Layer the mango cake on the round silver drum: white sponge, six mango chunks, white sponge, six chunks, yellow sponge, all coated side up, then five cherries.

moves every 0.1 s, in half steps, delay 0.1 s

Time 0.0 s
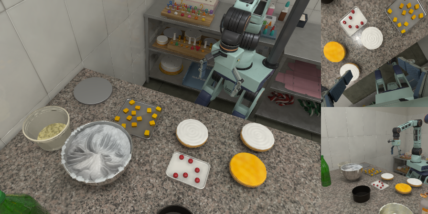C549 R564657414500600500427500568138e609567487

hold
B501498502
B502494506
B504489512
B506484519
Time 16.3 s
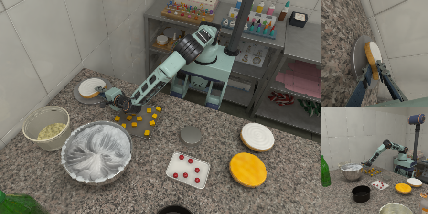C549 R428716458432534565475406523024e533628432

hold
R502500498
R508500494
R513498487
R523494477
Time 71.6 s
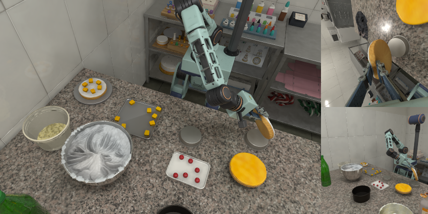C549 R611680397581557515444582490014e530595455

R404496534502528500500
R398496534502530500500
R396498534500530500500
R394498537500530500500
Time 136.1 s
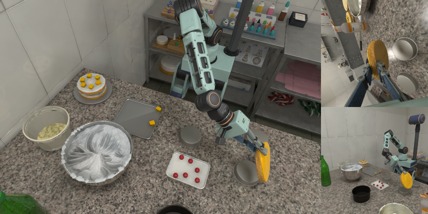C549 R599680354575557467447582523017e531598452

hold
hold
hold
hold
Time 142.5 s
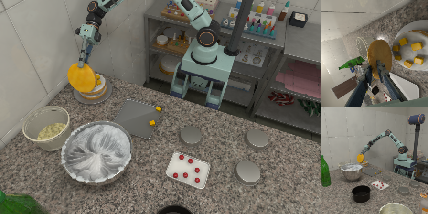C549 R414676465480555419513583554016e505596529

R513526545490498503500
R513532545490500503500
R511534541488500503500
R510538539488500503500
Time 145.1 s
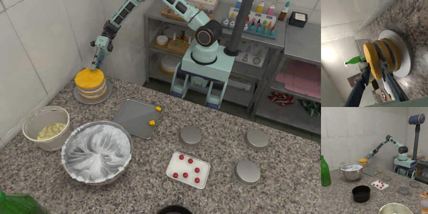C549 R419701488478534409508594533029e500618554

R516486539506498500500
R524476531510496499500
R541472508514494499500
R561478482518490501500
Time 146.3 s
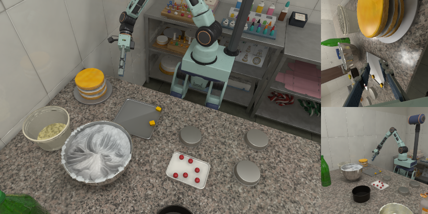C549 R459695474492561421492578562033e521585538

R563508412518482505500e521472447
R557510408520484505500e515478447
R554510407520484505500
R554510405518484505500
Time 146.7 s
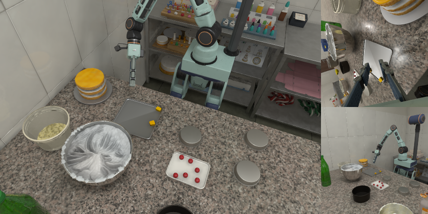C549 R474697455498572431480568571033e526579525

R554510403518484505500
R552510407518484505500
R552510407518484505500
R554512405518484507500
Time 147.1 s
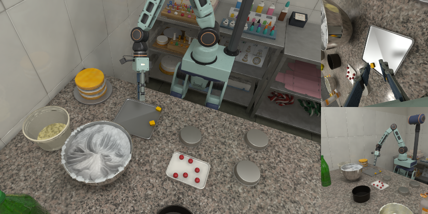C549 R486699434503581442469556577033e528576511

R554510403518484507500
R554510405518484505500
R554510405520484505500
R554512405520484507500
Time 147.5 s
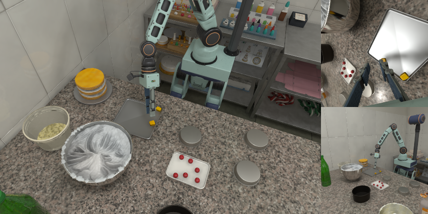C549 R498702413505589455457543579033e531576493

R556512404518484507500
R556510404518484507500
R556510402518484507500
R556510402518484505500
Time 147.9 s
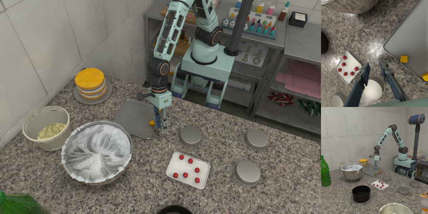C549 R510704392506595470445528579033e536581473

R556512402518486505500
R554512405516486507500
R554512405516484507500
R554510405518484507500
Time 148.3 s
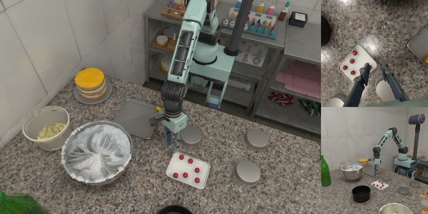C549 R523707371504599485435514575033e542591453

R549514411516484505500
R541518423512486505500
R529518446508492504500
R516514471502496502500
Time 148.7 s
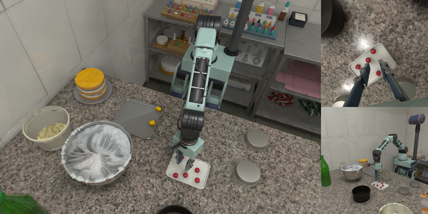C549 R534710353501600499427501568033e549610434

R505508486
hold
R500500498500500500500
hold
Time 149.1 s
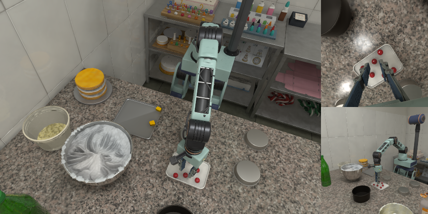C549 R536712349500600500425500567033e550616431

hold
R500510500
R500522500
R502536500
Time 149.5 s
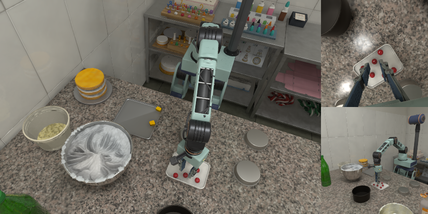C549 R536713349500600501425500567033e550617430

R502542500
R500534500498500500500
R500524500
R500512500
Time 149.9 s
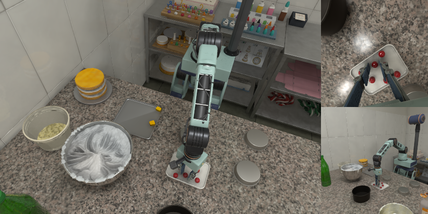C549 R536721348500600500425500567033e550620429

hold
hold
R500502500
R500500500500500500490
R500498500500500500490
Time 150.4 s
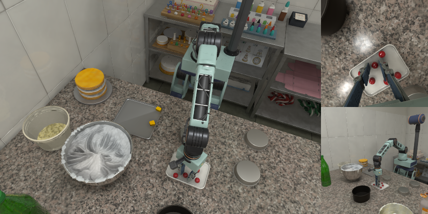C549 R536721348500600500425500567032e550620429

R500498500500500500487
hold
hold
hold
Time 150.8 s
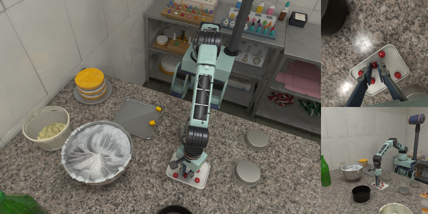C549 R536721348500600500425500567019e550619429

R500498500
R500488500
R498476502
R494460506
R491452509
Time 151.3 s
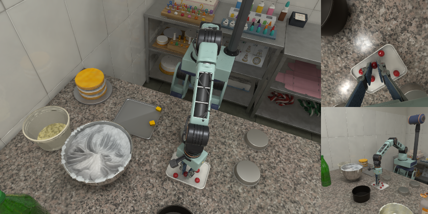C549 R536717349500600500425500566018e550618430

R489458511
R491474511502500500500
R494490506
hold
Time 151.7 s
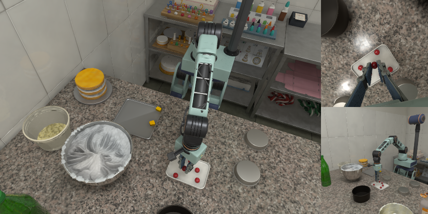C549 R534709351500600500425500567018e549613433

R500500500
hold
R498500502
R491498511
R479494521
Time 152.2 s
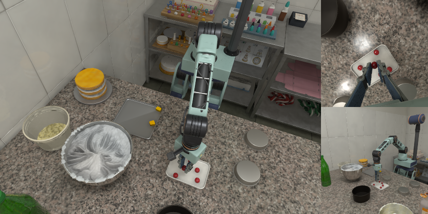C549 R533709351500600500425500566018e549613433

R461490542
R444488560500502500500
R432486574e463452550
R429484578
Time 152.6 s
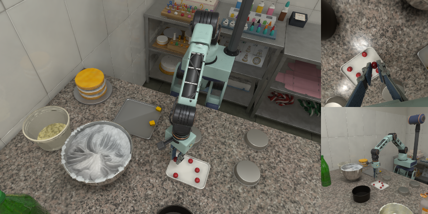C549 R523707362500600500426500567018e546605439

R425484581500502500500
R425484581
R425484581
R425484581502502500500
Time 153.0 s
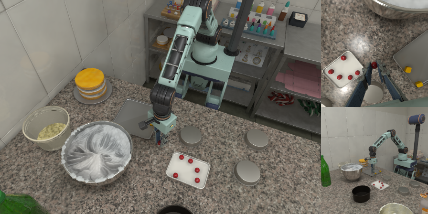C549 R507704379500600499426501568018e538595451

R425484581
R425484579502502500500
R425484581
R425484581
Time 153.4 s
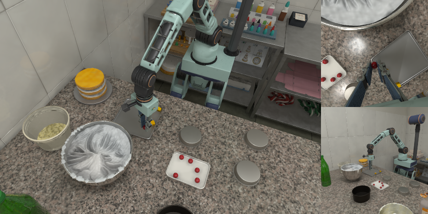C549 R490700397500600500427500569018e533590461

R425484579500502500500
R425486579
R423484581502502500500
R427484581502502500500
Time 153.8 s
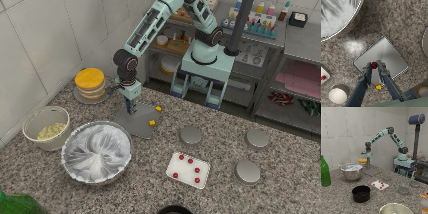C549 R473697415500600500428500569018e527587470

R427484581
R425484581500502500500
R425486579
R425486581
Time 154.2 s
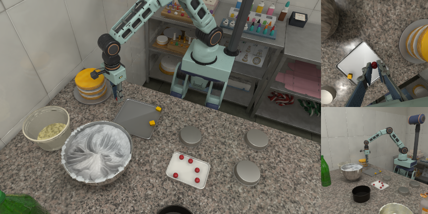C549 R456693432500600500429501570018e522587477

R425484581500502502500
R425484581
R425486579502502500500
R425486579502502500500
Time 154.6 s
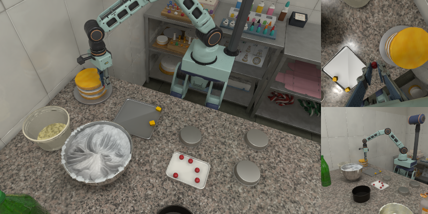C549 R439690450500600500430500571018e515589484

R425486581500502500497
R425484583500502502509
R427488579
R432492572
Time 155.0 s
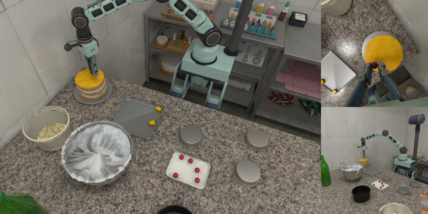C549 R423686467500600500431500572018e506595490

R446508559500502500500
R459522543
R477534521
R492538506
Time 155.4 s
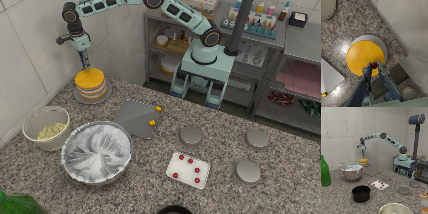C549 R411689479501600500431501573018e497604495

R500530502
R500516500
R500506500
hold
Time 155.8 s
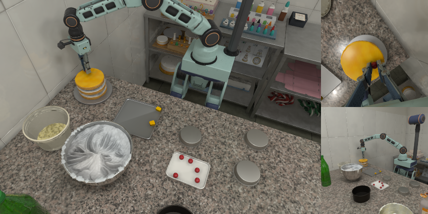C549 R411695479500600500431500573018e495606495

hold
hold
R500500500500500500510
hold
hold
